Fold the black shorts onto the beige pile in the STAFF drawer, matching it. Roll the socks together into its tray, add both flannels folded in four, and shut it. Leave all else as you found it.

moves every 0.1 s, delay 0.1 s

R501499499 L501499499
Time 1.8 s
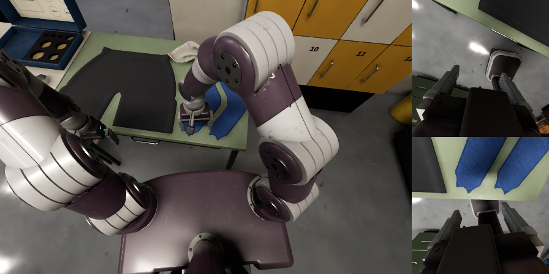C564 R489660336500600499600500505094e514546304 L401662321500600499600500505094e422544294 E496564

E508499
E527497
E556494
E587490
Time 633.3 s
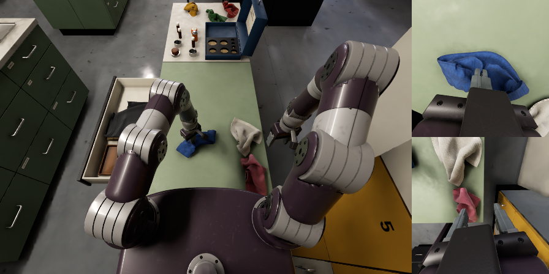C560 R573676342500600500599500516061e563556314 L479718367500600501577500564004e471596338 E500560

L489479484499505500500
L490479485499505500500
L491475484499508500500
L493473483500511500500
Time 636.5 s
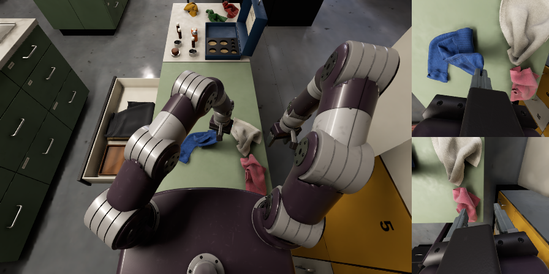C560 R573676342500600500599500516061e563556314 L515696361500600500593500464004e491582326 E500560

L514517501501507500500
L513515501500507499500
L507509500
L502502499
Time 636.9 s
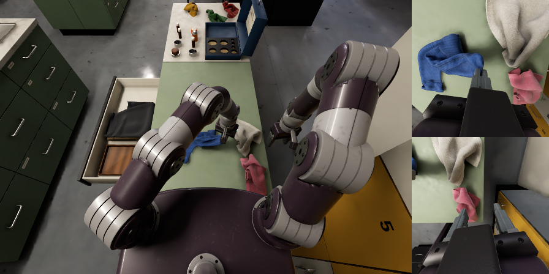C560 R573676342500600500599500516061e563556314 L521704362500600500588500453004e495591326 E500560

hold
hold
hold
L511512508500493500500
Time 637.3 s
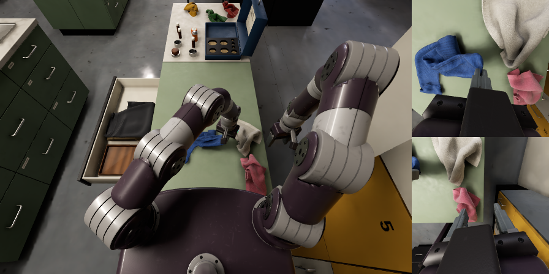C560 R573676342500600500599500516061e563556314 L522705362500600500588500453004e496592326 E500560

L522525515500486500500
L521529513501485500500
L515527509501488499500
L509524504501492499500
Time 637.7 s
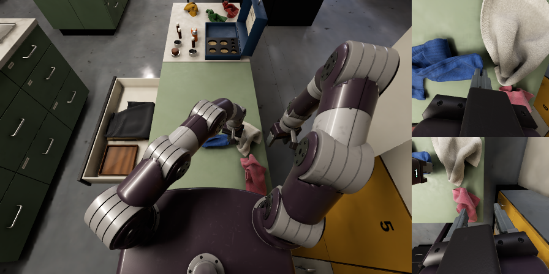C560 R573676342500600500599500516061e563556314 L530715366499600500595501469004e498607326 E500560

L504521500501496499510
L500512499501498499507
L499503500501499499509
L499498500
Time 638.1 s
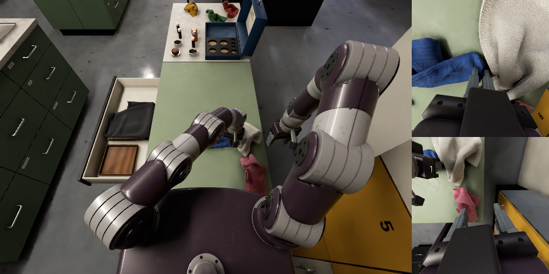C560 R573676342500600500599500516061e563556314 L532723367500600500597500475011e499619326 E500560

L498494499500500500515
L499479498500498500500
L499466496500496500503
L489467492500492500500
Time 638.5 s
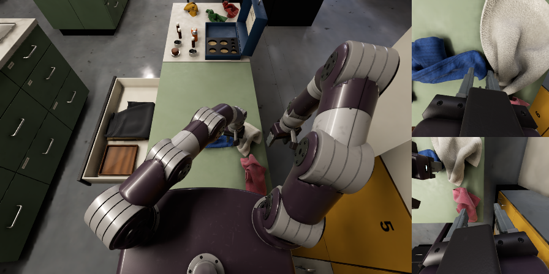C560 R573676342500600500599500516061e563556314 L531717367500600501597500477033e499615326 E500560

L476476487500489500504
L471480485499487500500
L470480485499487500503
L470480485500487501500
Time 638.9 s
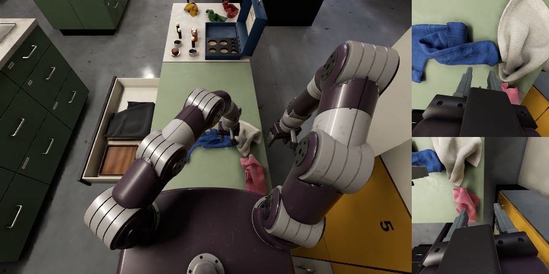C560 R573676342500600500599500516061e563556314 L522706362501600501600499494040e496596326 E500560

L470482485500487501500
L463489485499485500500
L456496486499484500500
L454499487499483500500
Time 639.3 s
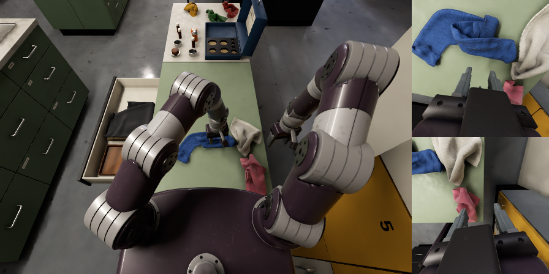C560 R573676343500600500599500516061e563556314 L507700356501600501599499515040e489582326 E500560

L454500486500483501503
Re500500499 L453500486500483501500e477489509
L453500486500483500500
L454500486500483500500
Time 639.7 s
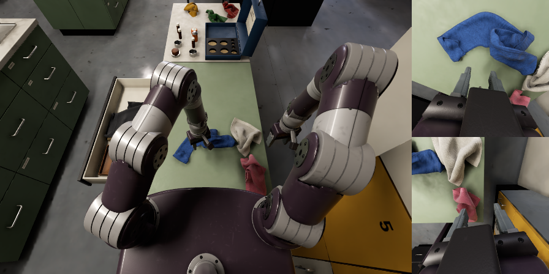C560 R573677342500600500599500516061e563557314 L487701351501600501591499540043e479577329 E500560

L454500486499483501500
L453500486500483501500
L453500486500483500503
L454500486500483500500
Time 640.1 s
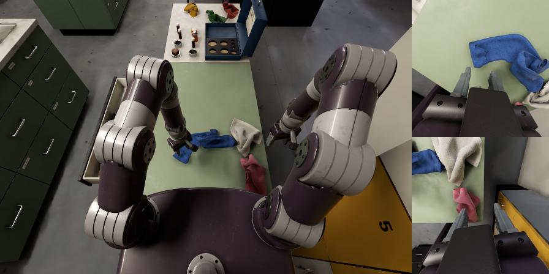C560 R573677342500600500599500516061e563557314 L467701345500600501578500563044e466574332 E500560

L457499488500484500500e465498498
Re500500502 L473499492500490500500e477500494
L490499496
L499499499
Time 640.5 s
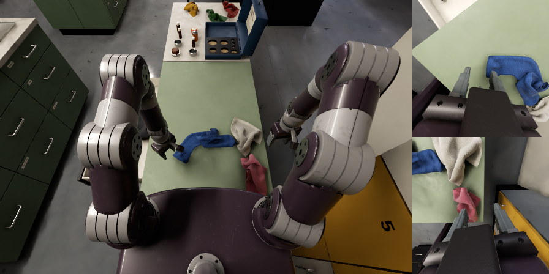C560 R573676342500600500599500516061e564556314 L454700341500600501565499576046e453573331 E500560

hold
hold
hold
Re500500501 L511515507500495500496e510518503
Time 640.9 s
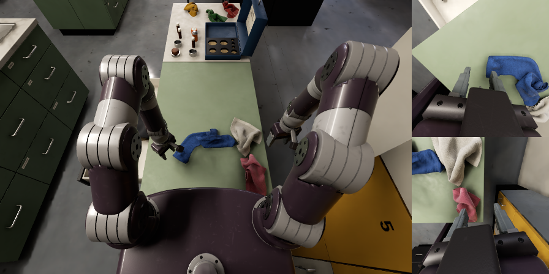C560 R573676342500600500599500516061e563556314 L453700341500600501565500576046e453573331 E500560

Re500500502 L524532515500490500493e521534509
Re500500502 L529537518500489500500e524539511
Re500500503 L528534517500490500500e523537509
L519525510501494500500
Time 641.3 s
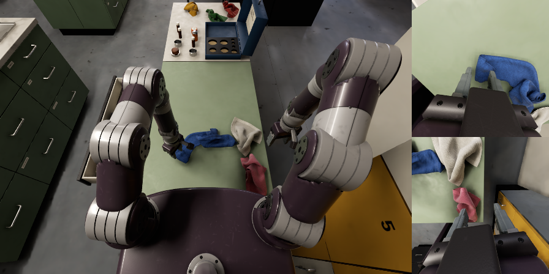C560 R573676343500600500599500516061e563555314 L463713347500600500554500584039e460584334 E500560

L508515502
L504511499
L503511498
L503510500
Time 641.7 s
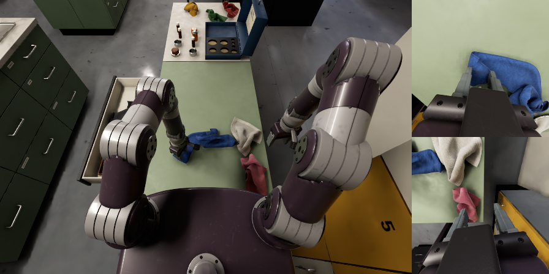C560 R573676342500600500599500516061e563555315 L467720349500600500551500586039e464593336 E500560

L504509500500500500490
L504505502
L502502503500500500490
L502502504500500500490
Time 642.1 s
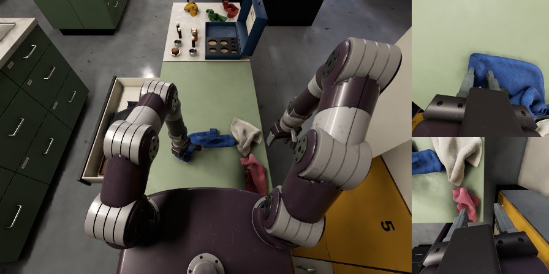C560 R573676343500600500599500516061e563555315 L468723350500600500551500586028e466596337 E500560

L503501505501500499490
L503501504501500499490
L502501504500500500491
L502501503500500500495
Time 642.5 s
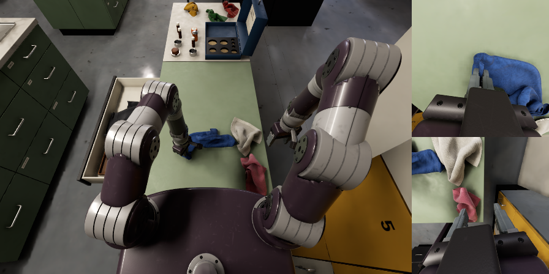C560 R573676343500600500599500516061e563555315 L470723352500600500551500586009e466597337 E500560

L502501502501500500495
hold
hold
hold
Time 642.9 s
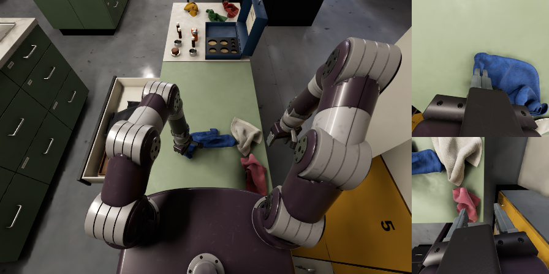C560 R573676343500600500599500516061e563555315 L470723353500600501551500586005e467597337 E500560

hold
L498496497
L496491494
L495488492
L495487492
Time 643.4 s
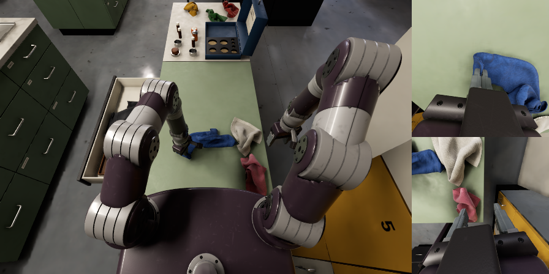C560 R573676342500600500599500516061e563555315 L470721351500600501551499586005e466595336 E500560

L492490488
L488493484499501500500
L487494483
Re500501502 L487495484500501500500e491493503
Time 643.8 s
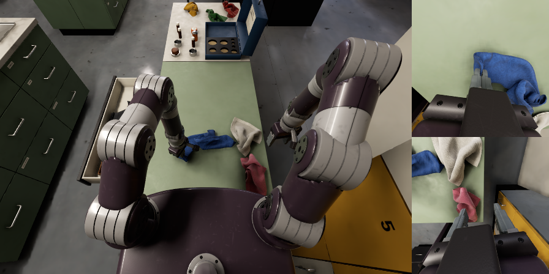C560 R573676342500600500599500516061e563555315 L466717346500600500552500585005e464590335 E500560

L486498484500502500500e491497504
L485501485500503500500
L485502486500503501500
L485502486500503501500
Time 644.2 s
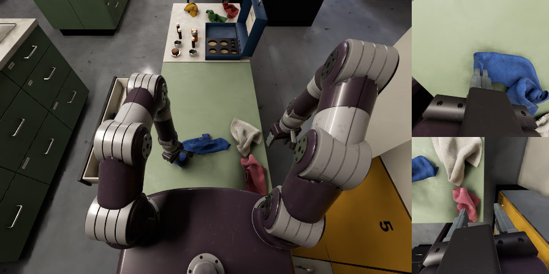C560 R573677342500600500599500516061e564556315 L460718339500600500555500584005e460590336 E500560

L484501485500503500500
L482500485500502500500
L481500484
L480500484500501501500
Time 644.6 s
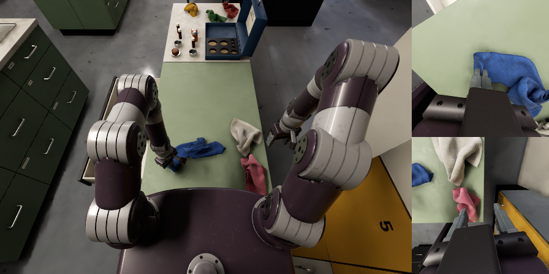C560 R573677342500600500599500516061e564556315 L452718333500600500558500582005e453590336 E500560

L480500484500502501500
L482500485
L490499491500501500500
L497499496
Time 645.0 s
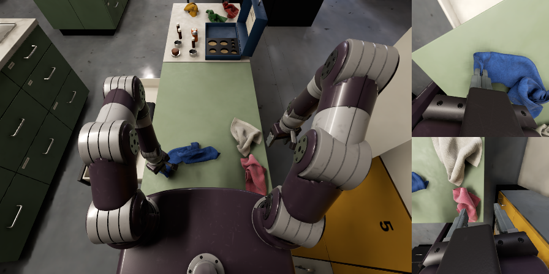C560 R573677343500600500599500516061e564556315 L445718327500600500559500581005e445591335 E500560

hold
hold
hold
hold
hold
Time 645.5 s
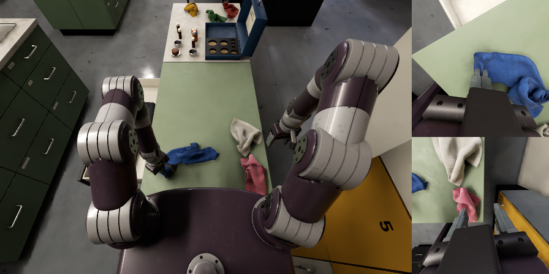C560 R573677342500600500599500516061e564556315 L444718327500600500560500580005e444591335 E500560

hold
Re498503496 L502487503500502500500e500500501
Re498503497 L505475506500504500500e506475495
L506470506500504500500
L507470506500505500500
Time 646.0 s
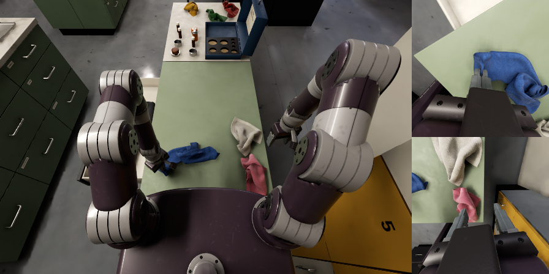C560 R573676342500600500599500516061e563555314 L445712328500600500562500579005e445584334 E500560

L511472505500509500500
L514472505500512500490
L516471505500513500500
L517473504499514499500
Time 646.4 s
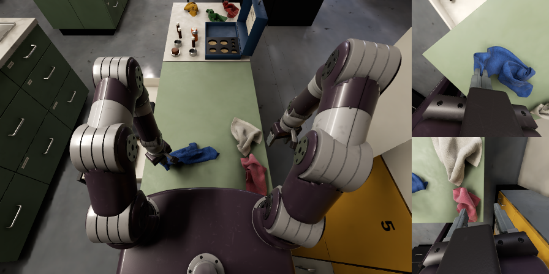C560 R573676343500600500599500516061e563555314 L450699331499600501571500570004e450571329 E500560

L519478502499515499500
L520483501500515500500
L520485501500515500500
L520486501500515500500
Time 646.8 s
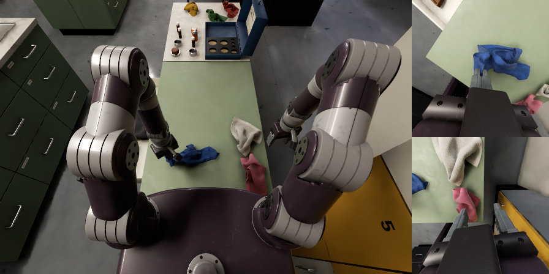C560 R573676343500600500599500516061e563555314 L458689333500600501585500553004e457562323 E500560

L521486501500515500500
L521487500500515500500
L521491500500515500500
L522495501500514500500
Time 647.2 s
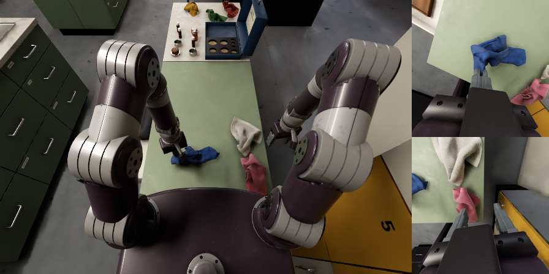C560 R573676343500600500599500516061e563555314 L467683333500600500595500532004e464557318 E500560

L522498501500513500500
L522498501500513499500
L522498501500514499500
L522499501500514500500
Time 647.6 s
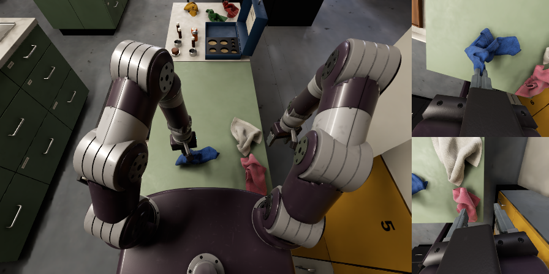C560 R573676343500600500599500516061e563555314 L477682334500600500599500511004e470556316 E500560

L521504501500513500500
L521509502500512499500
L520512502500512499500
L519512501500512500500
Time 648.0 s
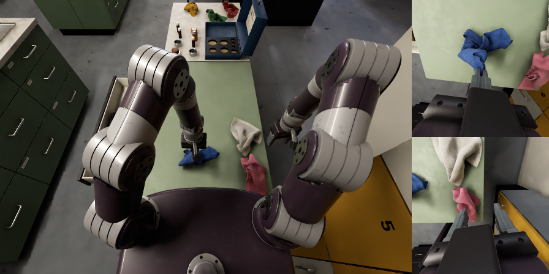C560 R573676343500600500599500516061e563555314 L487684335500600500600501491004e477559316 E500560

L519512501500512500500
L520512502500512499500
L520516502501512499500
L519521503501512499500
